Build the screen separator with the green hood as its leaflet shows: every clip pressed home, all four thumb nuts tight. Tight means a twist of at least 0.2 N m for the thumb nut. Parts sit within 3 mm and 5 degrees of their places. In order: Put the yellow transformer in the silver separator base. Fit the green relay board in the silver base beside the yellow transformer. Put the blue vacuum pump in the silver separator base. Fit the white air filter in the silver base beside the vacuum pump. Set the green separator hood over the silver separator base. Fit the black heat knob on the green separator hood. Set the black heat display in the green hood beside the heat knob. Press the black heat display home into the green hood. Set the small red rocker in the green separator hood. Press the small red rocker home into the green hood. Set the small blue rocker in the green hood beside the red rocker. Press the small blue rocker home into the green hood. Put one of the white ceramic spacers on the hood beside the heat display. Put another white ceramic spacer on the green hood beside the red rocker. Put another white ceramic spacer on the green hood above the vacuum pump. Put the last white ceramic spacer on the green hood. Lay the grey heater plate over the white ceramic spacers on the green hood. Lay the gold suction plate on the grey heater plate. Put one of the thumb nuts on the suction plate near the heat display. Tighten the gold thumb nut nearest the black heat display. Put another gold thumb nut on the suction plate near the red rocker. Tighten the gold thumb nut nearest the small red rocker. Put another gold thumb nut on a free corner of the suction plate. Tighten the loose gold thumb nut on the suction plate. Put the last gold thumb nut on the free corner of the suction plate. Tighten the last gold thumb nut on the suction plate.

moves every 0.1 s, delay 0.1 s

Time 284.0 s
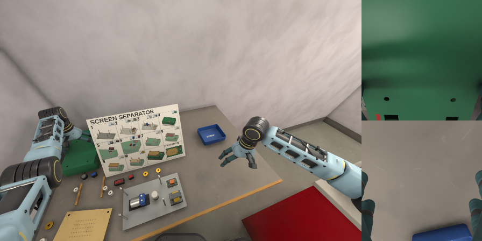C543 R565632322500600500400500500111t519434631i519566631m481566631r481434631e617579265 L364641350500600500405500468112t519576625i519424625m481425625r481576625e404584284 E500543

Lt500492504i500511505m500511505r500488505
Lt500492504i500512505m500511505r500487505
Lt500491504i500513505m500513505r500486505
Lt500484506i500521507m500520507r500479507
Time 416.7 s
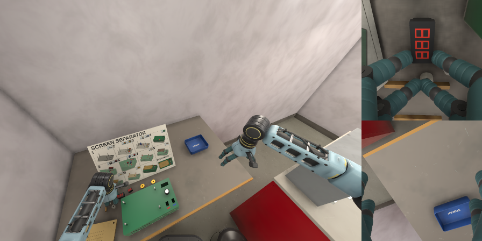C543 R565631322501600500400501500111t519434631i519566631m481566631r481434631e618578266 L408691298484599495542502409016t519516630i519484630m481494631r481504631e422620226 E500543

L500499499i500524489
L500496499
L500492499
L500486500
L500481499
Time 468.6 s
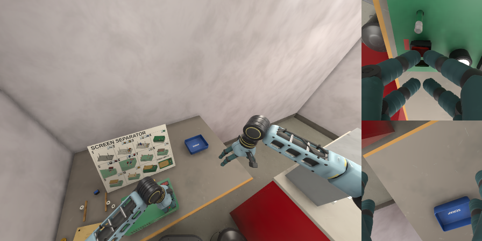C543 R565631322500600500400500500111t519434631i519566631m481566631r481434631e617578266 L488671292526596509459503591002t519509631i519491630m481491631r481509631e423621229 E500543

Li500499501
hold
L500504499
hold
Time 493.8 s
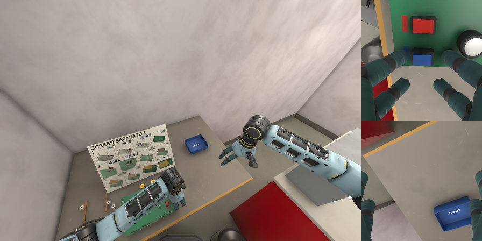C543 R565631322500600500400500500111t519434631i519566631m481566631r481434631e617578266 L496675295504600498458504591036t519530632i519477631m481478631r481522631e433621249 E500543

L499485498501500500500t500495500
L499487499503500500500t500493499
L500491499504501499500
hold
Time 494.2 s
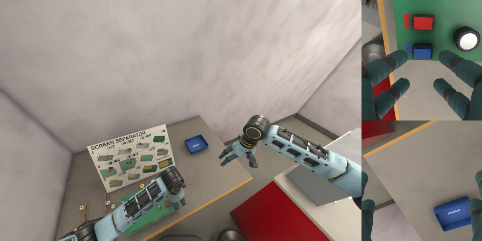C543 R565631322500600500400500500111t519434631i519566631m481566631r481434631e617578266 L496671295504600500458502591030t519523631i519477631m481478631r481522631e432621249 E500543

hold
L499500499501500500500
hold
hold
L498500499t500498500i500502500m500503500r500498500
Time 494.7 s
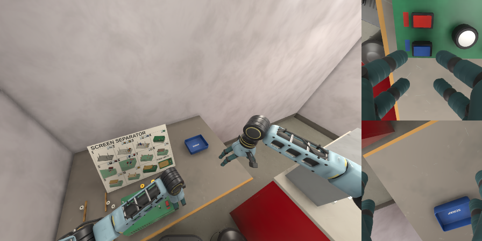C543 R565631322500600500400500500111t519434631i519566631m481566631r481434631e617578266 L497671295505600502458501591029t519523631i519477631m481478631r481522631e432621249 E500543

L497500499t500495500i500505500m500505500r500495500
Li500505500m500505500
Lt500495500i500505500m500505500r500495500
Lt500495500i500505500m500505500r500495500
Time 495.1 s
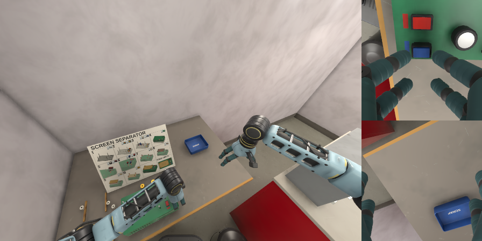C543 R565631322500600500400500500111t519434631i519566631m481566631r481434631e617578266 L496671295505600502458500591019t519518631i519482631m481483631r481518631e431621249 E500543

Lt500495500i500505500m500505500r500495500
Lt500495500i500505500m500505500r500495500
Lt500495500i500505500m500505500r500495500
Lt500499499i500502499m500503499r500498499
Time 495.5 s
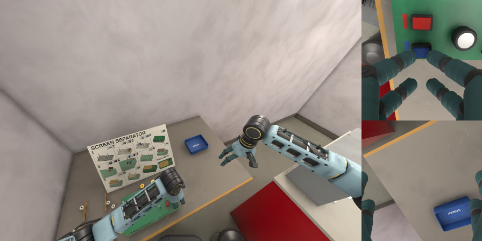C543 R565631322500600500400500500111t519434631i519566631m481566631r481434631e617578266 L496671295505600502458500591008t519511631i519487631m481488631r481512631e431621249 E500543

Lt500493497i500511496m500511496r500490496
L499500499t500497499i500505498m500505498r500495498
L499501499t500492497i500512495m500512495r500488495
L499502499t500489495i500516491m500517491r500483491
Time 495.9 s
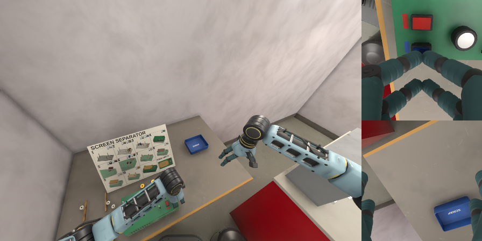C543 R565631322500600500400500500111t519434631i519566631m481566631r481434631e617578266 L496671295505600502458500591000t519507629i519494629m481494629r481507629e431621249 E500543

L499503499t500503502i500496502m500497502r500504502
L499504500t500499500i500503499m500504499r500497499
L499504500t500494498i500509496m500510495r500490496
L499504499t500502501i500498502m500497501r500502501
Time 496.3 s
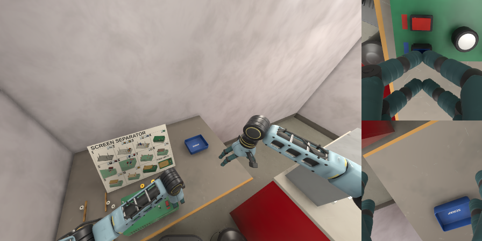C543 R565631322500600500400500500111t519434631i519566631m481566631r481434631e617578266 L496672295505600502458500591000t519507630i519494629m481495630r481507630e431621249 E500543

L499499499
Li500496502
Lr500501501
Li500497501
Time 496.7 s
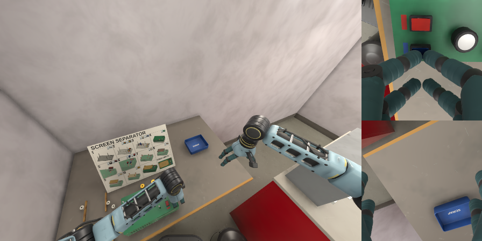C543 R565631322500600500400500500111t519434631i519566631m481566631r481434631e617578266 L496672295505600502458500591002t519509631i519491631m481491631r481509631e431621249 E500543

Li500499500
hold
L499500498
L499503498
L499505499
L499507499
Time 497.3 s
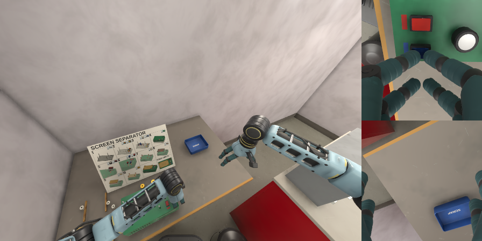C543 R565631322500600500400500500111t519434631i519566631m481566631r481434631e617578266 L496672295505600502458501591002t519509631i519491630m481491631r481509631e431621249 E500543

L499507500i500500501
hold
hold
hold
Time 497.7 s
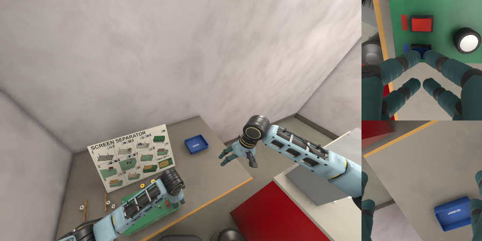C543 R565631322500600500400500500111t519434631i519566631m481566631r481434631e617578266 L496673295504600501458501591002t519509631i519491631m481491631r481509631e431621249 E500543

L498504499i500499501
L498505499
hold
hold
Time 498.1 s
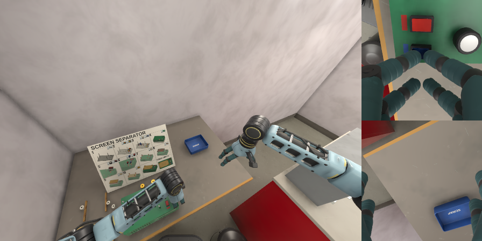C543 R565631322500600500400500500111t519434631i519566631m481566631r481434631e617578266 L496673295504600501458501591002t519510631i519492630m481491631r481509631e431621249 E500543

L498505500i500498502
hold
L498506499
Li500497503
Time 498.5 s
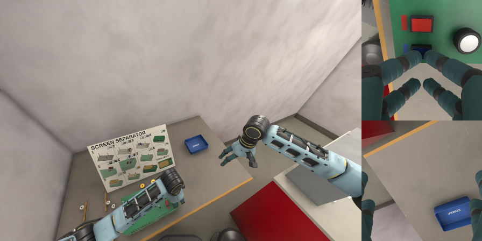C543 R565631322500600500400500500111t519434631i519566631m481566631r481434631e617578266 L496673296504600501458501591002t519510631i519492630m481491631r481509631e431621250 E500543

Lt499499500
L498505500i500496503
Li500495503
Li500494503
L498506500
Lt501500500i500493503
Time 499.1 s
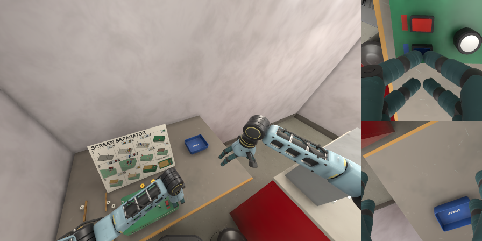C543 R565631322500600500400500500111t519434631i519566631m481566631r481434631e617578267 L496673296504600501458501591000t519509631i519493630m481491631r481509631e431621250 E500543

Li500493504
hold
Li500492504
hold
L499500500500500500500t500502500i500489504m500498500r500502500
L499499500t500512500i500477503m500488500r500512500
L499497499501500499500i500475502
L499491498i500475501
L498482497i500497499
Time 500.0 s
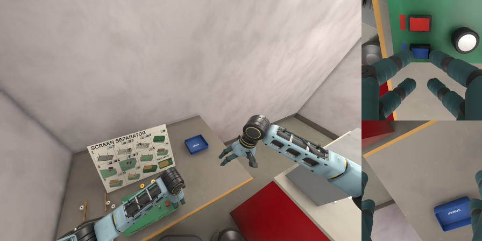C543 R565631322500600500400500500111t519434631i519566631m481566631r481434631e617578265 L496673295504600501458501591029t519519631i519474633m481482631r481519631e431621249 E500543

L497475498i500507498
L496471500
L497476501i500507499
L498485501
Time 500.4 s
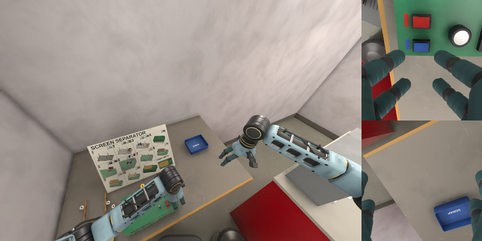C543 R565630322500600500400500500111t519434631i519566631m481566631r481434631e617578266 L495665295505600502458500591028t519521631i519476631m481479631r481521631e430621251 E500543

hold
hold
L499499498
hold
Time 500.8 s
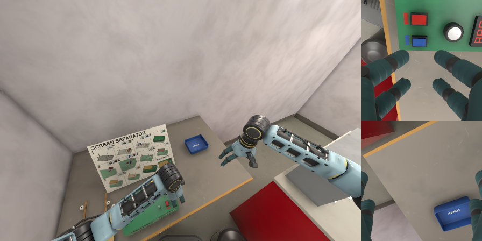C543 R565630322500600500400500500111t519434631i519566631m481566631r481434631e617578266 L495662295505600502458500591026t519521631i519479631m481479631r481521631e431621251 E500543

L498500499
L496499502500495500500
L489499509500484499500
L479498517499468498500
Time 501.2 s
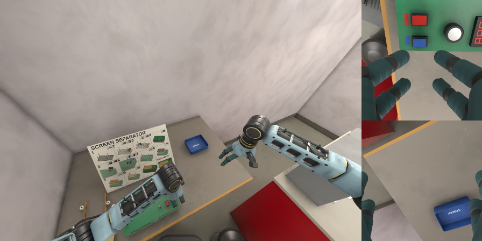C543 R565630322500600500400500500111t519434631i519566631m481566631r481434631e617578266 L495662296505600502457500590026t519521631i519479631m481479631r481521631e430621251 E500543

L465498525498450497500
L448498530497433497500
L430501532497418498500
L411504528496406500500
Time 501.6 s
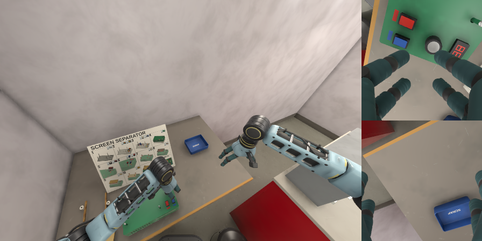C543 R565631322500600500400500500111t519434631i519566631m481566631r481434631e617578266 L486662303507600502421504561026t519521631i519479631m481479631r481521631e430621247 E500543

L394507519496397502500
L381510505496393504500e495501466
L374510489496393506500e493499465
L374509474497397509500e492497466
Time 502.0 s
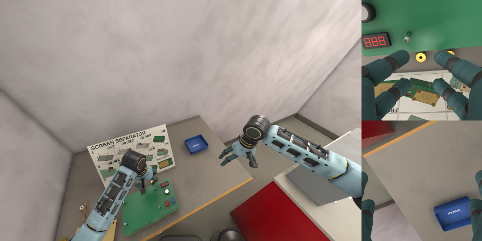C543 R565631322500600500400500500111t519434631i519566631m481566631r481434631e617578265 L450664311503600503417504444026t519521631i519479631m481479631r481521631e428622234 E500543

L381506463498405511500e493496468
L395502458499416512500e494496472
L413500458500431512500e495496477
L436498464500449510500
